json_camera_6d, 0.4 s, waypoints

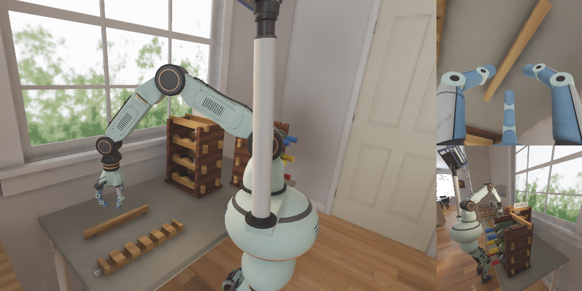R -424 232 1000, -6 95 31, -76 -24 60, 47, tips 0 -32 146, 27 16 147, -27 16 146. Base. Camera 663, 7 -95 -30
{"arm": {"position": [-0.424, 0.232, 1.000], "rotation": [-0.647, 0.198, -0.736, -0.760, -0.240, 0.604], "gripper": 0.047, "thumb": [0.000, -0.032, 0.146], "index": [0.027, 0.016, 0.147], "middle": [-0.027, 0.016, 0.146]}, "base": [0.000, 0.000, 0.000]}

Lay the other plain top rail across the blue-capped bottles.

{"arm": {"position": [-0.443, 0.259, 1.001], "rotation": [-0.646, 0.187, -0.740, -0.760, -0.248, 0.601], "gripper": 0.047, "thumb": [0.000, -0.032, 0.146], "index": [0.027, 0.016, 0.147], "middle": [-0.028, 0.016, 0.146]}, "base": [0.000, 0.000, 0.000]}
